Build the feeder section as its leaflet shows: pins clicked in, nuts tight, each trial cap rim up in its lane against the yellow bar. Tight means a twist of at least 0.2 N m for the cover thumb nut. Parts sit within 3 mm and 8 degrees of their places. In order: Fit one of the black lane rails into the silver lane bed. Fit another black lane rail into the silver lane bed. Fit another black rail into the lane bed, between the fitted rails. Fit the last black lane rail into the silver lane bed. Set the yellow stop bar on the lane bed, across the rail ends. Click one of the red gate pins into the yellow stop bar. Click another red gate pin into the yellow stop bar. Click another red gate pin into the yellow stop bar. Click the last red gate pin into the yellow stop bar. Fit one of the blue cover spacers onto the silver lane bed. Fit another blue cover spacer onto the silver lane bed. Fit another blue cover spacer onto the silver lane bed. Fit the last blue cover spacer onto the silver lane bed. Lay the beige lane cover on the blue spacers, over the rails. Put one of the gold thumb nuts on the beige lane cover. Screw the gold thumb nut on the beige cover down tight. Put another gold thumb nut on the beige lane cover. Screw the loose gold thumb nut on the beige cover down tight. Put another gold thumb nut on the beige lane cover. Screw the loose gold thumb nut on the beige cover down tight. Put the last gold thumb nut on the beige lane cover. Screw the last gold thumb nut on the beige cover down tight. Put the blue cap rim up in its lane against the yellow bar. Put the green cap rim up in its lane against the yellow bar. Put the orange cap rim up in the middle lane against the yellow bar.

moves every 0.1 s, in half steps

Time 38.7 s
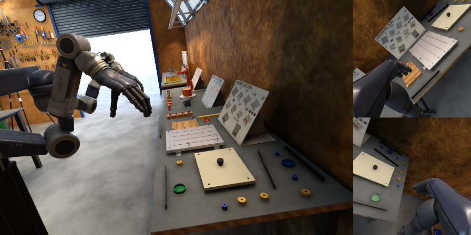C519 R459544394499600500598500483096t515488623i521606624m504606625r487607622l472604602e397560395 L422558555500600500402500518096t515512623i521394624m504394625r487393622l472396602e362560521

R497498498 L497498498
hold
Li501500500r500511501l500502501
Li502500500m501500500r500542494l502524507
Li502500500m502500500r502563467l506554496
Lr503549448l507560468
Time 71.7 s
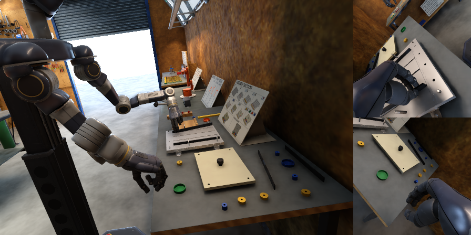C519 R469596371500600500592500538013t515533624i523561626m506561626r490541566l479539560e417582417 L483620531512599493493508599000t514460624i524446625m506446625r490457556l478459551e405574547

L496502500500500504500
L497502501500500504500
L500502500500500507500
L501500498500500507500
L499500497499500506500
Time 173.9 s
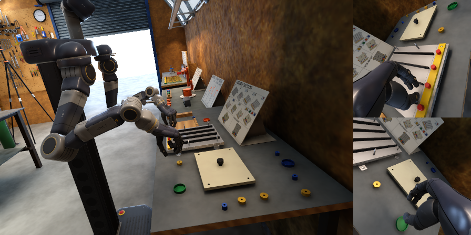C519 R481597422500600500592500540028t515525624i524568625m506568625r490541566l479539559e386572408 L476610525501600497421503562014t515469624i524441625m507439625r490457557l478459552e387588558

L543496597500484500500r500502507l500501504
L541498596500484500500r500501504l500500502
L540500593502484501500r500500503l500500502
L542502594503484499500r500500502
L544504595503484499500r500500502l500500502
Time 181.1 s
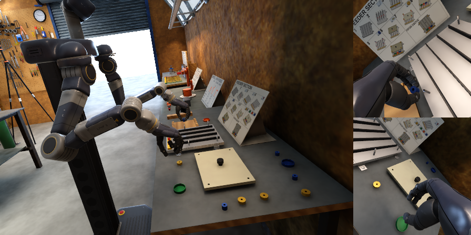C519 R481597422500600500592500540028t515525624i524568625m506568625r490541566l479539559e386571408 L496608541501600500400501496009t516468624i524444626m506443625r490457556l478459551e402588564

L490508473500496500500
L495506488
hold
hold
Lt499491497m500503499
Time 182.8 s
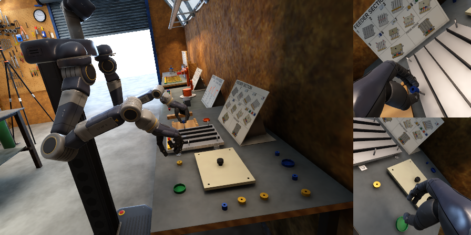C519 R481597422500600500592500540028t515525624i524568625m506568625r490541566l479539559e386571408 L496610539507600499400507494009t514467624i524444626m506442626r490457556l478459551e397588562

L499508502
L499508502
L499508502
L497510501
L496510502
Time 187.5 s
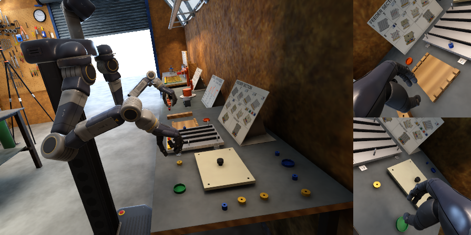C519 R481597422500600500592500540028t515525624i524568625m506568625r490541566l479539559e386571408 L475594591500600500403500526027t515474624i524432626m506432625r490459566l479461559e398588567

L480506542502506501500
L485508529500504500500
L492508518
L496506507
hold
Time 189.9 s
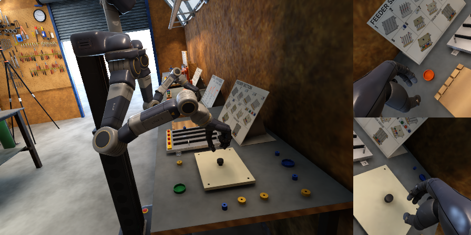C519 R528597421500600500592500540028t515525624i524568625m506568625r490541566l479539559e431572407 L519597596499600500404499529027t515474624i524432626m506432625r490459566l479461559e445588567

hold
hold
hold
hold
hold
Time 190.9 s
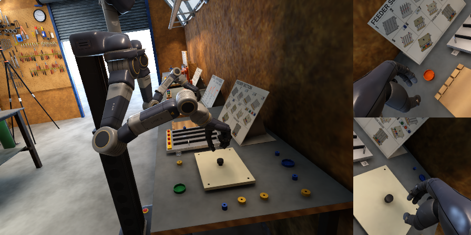C519 R527597421500600500592500540028t515525624i524568625m506568625r490541566l479539559e432571406 L518596596500600500404500529027t515474624i524432626m506432625r490459566l479461559e445588567

R497490466500520500500
R493498449500528500500
R490508438500534500500
R489516433500536500500
R489522433500536500500
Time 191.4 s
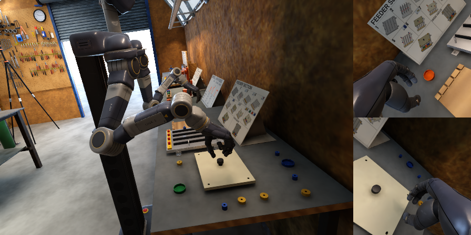C519 R525598407500600501599500514028t515525624i524568625m506568625r490541566l479539559e428572409 L518596596500600500404500529027t515474624i524432626m506432625r490459566l479461559e445588567

R490526434500536500500
R491528437498536499500
R491532437498538499500
R490536438499536502500e503518527
R491540444499534502500e506516525
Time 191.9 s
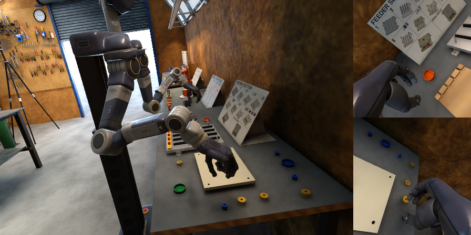C519 R523606389500600501598500479028t515525624i524568625m506568625r490541566l479539559e426576415 L518596596500600500404500529027t515474624i524432626m506432625r490459566l479461559e445588567

R493540452498530499500
R494540464498526499500
R495538474498522499500
R496532484500516500500
R497524494500510500500
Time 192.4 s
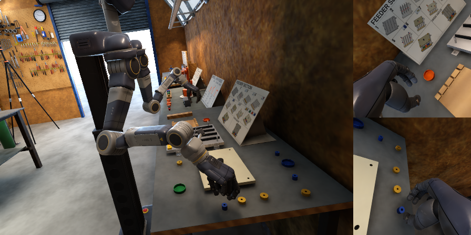C519 R522617380500600501590500457028t515525624i524568625m506568625r490541566l479539559e428579421 L518596596500600500404500529027t515474624i524432626m506432625r490459566l479461559e445587567

R498512499
hold
hold
R499512502
R501526503
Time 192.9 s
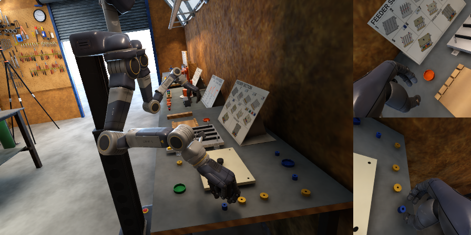C519 R522620379500600500590500455028t515525624i524568625m506568625r490541566l479539559e428580422 L518596596500600500404500529027t515474624i524432626m506432625r490459566l479461559e445587567

R501532503
R499530502
R497524501
R497516501
hold
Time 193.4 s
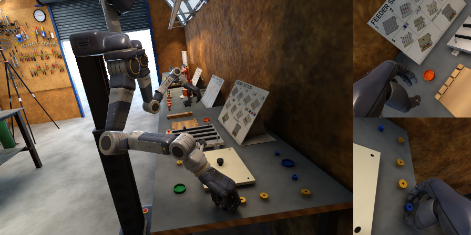C519 R522627380500600500590500456028t515525624i524568625m506568625r490541566l479539559e428581424 L518596596500600500404500529027t515474624i524432626m506432625r490459566l479461559e445587567

R497502501
Rt500504500i500495500m500496500
Rt500505500
Rt500505500i500494500m500496500
Rt500504500i500494500m500496500
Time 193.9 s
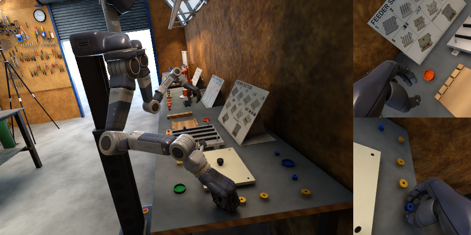C519 R522628380500600500590500456019t515530624i524563626m506564625r490541566l479539559e428581424 L518596596500600500404500529027t515474624i524432626m506432625r490459566l479461559e445587567

Rt500504500i500494500m500496500
Rt500504500i500494500m500496500
Rt500502500m500496500
Rt500500499i499499499m500495500
Rt500502499i499498499m501500500
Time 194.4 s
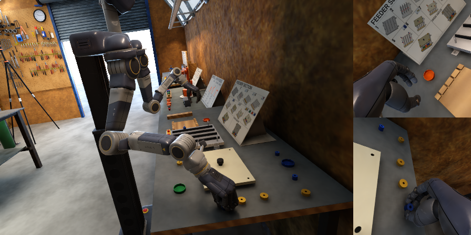C519 R522628380500600500590500456011t515532625i524557626m506558626r490541566l479539559e428581424 L518596596500600500404500529027t515474624i524432626m506432625r490459566l479461559e445587567

Rt501508498i499495499m500500499
Rt501510498m500499499r500500497l500500498
hold
Rt501507499i499495498m500497499r500500497l501500497
Ri498494498r500500497
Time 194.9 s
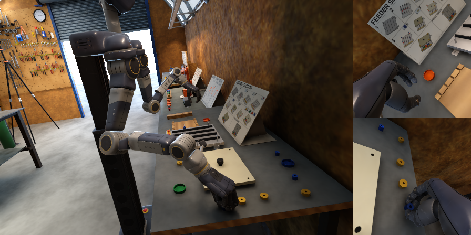C519 R522628380500600500590500456010t515534624i525557626m506559625r490541563l479539557e428581424 L518596596500600500404500529027t515474624i524432626m506432625r490459566l479461559e445587567

Rt501507498l501501498
R499496502i499495498r500500497l500500498
R499480506t502508497l500500498
R494462518500498500500r500501498l500501498e498504508
R486454543498494499500m500497498e492510530
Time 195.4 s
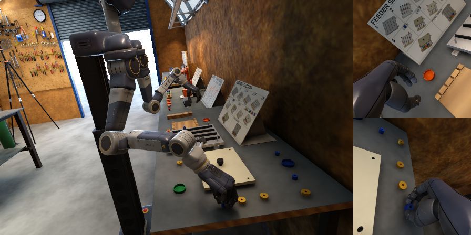C519 R522624381500600500590500456009t514533624i525557626m506559625r490541559l479540553e428581425 L518596596500600500404500529027t515474624i524432626m506432625r490459566l479461559e445588567

R480456569500490500500t502509498m500496498r500501498l500501499e488514551
R476460588500488500500i498494498r500501498l500501499e485514561
R475464597499488502500l500501499e473506549
R476468600499488502500r500501499l500500499e457492519
R473474600502488501500l500500499e446478494
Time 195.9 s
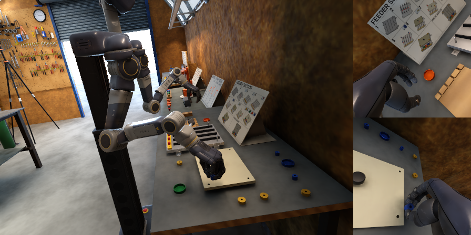C519 R517613404500600499594499465009t515533624i524557626m506558625r490542557l478542552e421583437 L518596596500600500404500529027t515474624i524432626m506432625r490459566l479461559e445588567

R472478599502488501500e446474485
R472480602502488501500e455474483
R474482603502488501500e465478481
R474484603502488501500e474480480
R472486602502486501500e483484481
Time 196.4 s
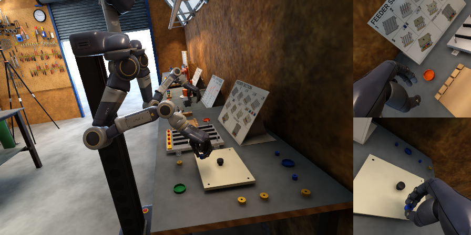C519 R510608432500600499597499476009t515533624i524557626m506558625r490543557l478542551e409576433 L518596596500600500404500529027t515474624i524432626m506432625r490459566l479461559e445587567

R473486600502486501500e492490482
R473488600502488501500e503496483
R473490600502488501500e514502485
R473492600503488499500e524510486
R474496599502488501500e535516493
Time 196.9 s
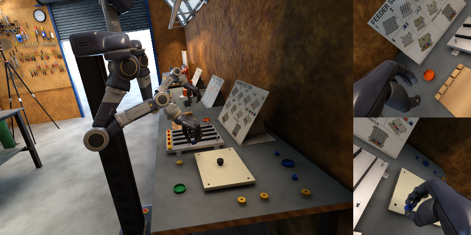C519 R504605460500600499599500487009t515533624i524557626m506558625r490543557l478542551e411576428 L518596596500600500404500529027t515474624i524432626m506432625r490459566l479461559e445588567

R476500592502488501500e539520500
R479504583500490500500e539520505
R481510568500492500500
R485512554502494501500
R490518533502494501500
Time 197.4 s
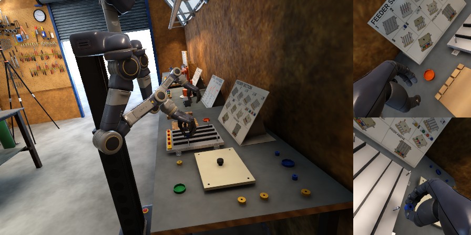C519 R499607481500600499600500496009t515533624i524557626m506558625r490543557l478542551e420580429 L518596596500600500404500529027t515474624i524432626m506432625r490459566l479461559e445588567

R493518517
R496512507
hold
hold
R497498498
hold
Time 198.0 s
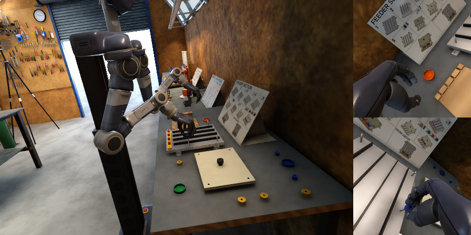C519 R499609484500600500600500497009t515533624i524557626m506558625r490543557l478542551e421580429 L518596596500600500404500529027t515474624i524432626m506432625r490459566l479461559e445588567

R499502497505500499500
R500504496508500498500
R500506496
R499508497t503510497r499501499
R498512499
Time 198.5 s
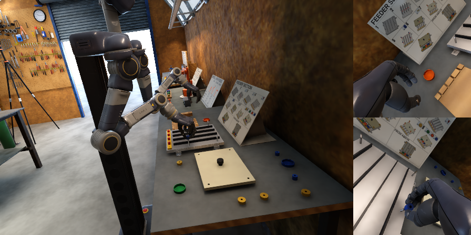C519 R499611483501600503600499497009t515533624i524557626m506558625r490543556l478542551e419579427 L518596596500600500404500529027t515474624i524432626m506432625r490459566l479461559e445588567

R498510499
R498510499
R498510499
R498510499501500498500
R498510499
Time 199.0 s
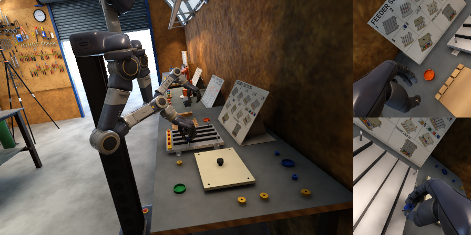C519 R499614483501600504600499497009t515534624i524557626m506558625r489543556l478542551e418578426 L518596596500600500404500529027t515474624i524432626m506432625r490459566l479461559e445588567

R497510501
R497510501
R497512498
R497512498
R498510499
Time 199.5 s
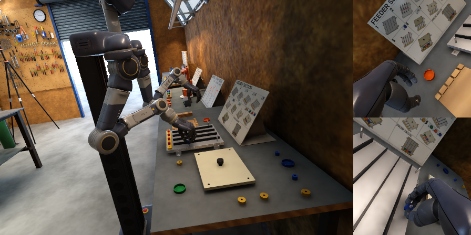C519 R499617483501600504600499497009t515534624i524557626m506558625r489543556l478542551e417578426 L518596596500600500404500529027t515474624i524432626m506432625r490459566l479461559e445588567

R498510499
R498510499
R498510499
R498510499
R498506499t501509498
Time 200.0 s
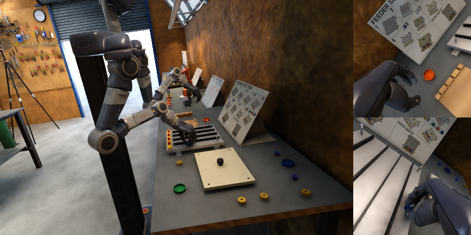C519 R499620483501600504600499497009t515534624i524557626m506558625r489543556l478542551e417578426 L518596596500600500404500529027t515474624i524432626m506432625r490459566l479461559e445588567

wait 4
R497500498
hold
hold
Rt501507498i499495499m500497499
Rt500503499i500498499m500499499
Rt500499500i500501500m500501500
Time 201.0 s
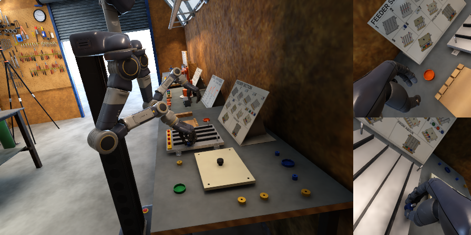C519 R499620483501600504600499497010t515533625i525557626m506559625r489543556l478542551e416577426 L518596596500600500404500529027t515474624i524432626m506432625r490459566l479461559e445588567

Rt500498500i500502500m500502500
Rt500497500i499503500m500503500
Rt500496500i499504500m500504500
R498500499t500494500i500510499m500508500r500500503l500500502
Rt500496500i500507499m500505500r500498506l501498505
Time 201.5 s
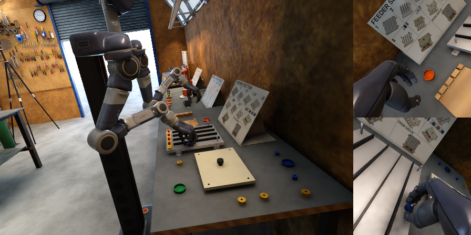C519 R499620483501600504600499497021t515528625i524564626m506565625r489543557l478542551e416577426 L518596596500600500404500529027t515474624i524432626m506432625r490459566l479461559e445588567

Rr501496505l500499503
Rr500498505l501498505
R498496499r500501503
R498474499i500499500r500501503
R499448497i500500501m500501500r500500502l500500502
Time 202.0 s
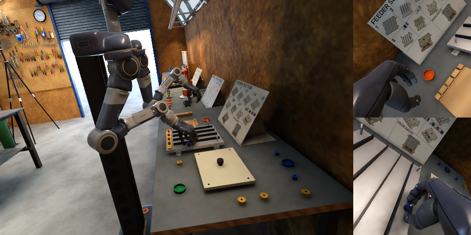C519 R499618483501600504600499497026t515526625i524568625m506567625r490541564l479539558e417578426 L518596596500600500404500529027t515474624i524432626m506432625r490459566l479461559e445588567

R512428488500504500500i500500501
R529420475499508502500i500501500r500499501
R549430459499508502500i500500499
R564448447498508499500
R573464439498510499500
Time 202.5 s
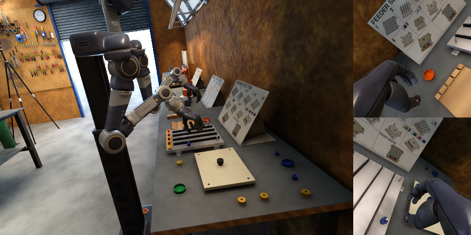C519 R509600475501600503600499491027t515526625i524568625m506568625r490540566l478539559e423583436 L518596596500600500404500529027t515474624i524432626m506432625r490459566l479461559e445588567

R577478436500510500500
R578490435500510500500
R579496433498510499500
R579502433498510499500
R579506433498512499500
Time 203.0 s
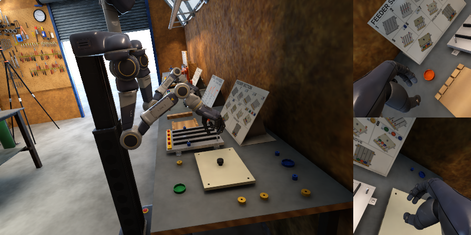C519 R531598457501600503598500482027t515526625i524568625m506568625r490540566l478539559e440588451 L518596596500600500404500529027t515474624i524432626m506432625r490459566l479461559e445588567

R579510433498512499500
R580514436498510499500
R578516435498510499500
R578518435498512499500
R577520436498512499500e577482520
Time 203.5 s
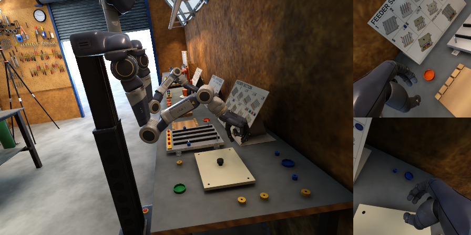C519 R553602438500600502596501472027t515526625i524568625m506568625r490540566l478539559e461587459 L518596596500600500404500529027t515474624i524432626m506432625r490459566l479461559e445588567

R577522436497510498500
R577524436497510498500
R577526436498510499500
R577530436498510499500
R574532437497512498500
